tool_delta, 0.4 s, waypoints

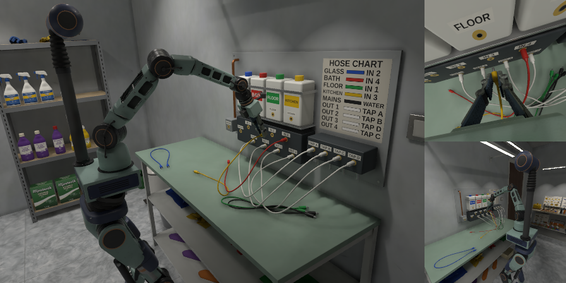R 216 421 1356, 41 87 26, 51 2 -86, 15. Base. Camera 700, -2 32 95, 100 6 0

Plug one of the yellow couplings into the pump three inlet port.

R501499517500501500493 B500500500
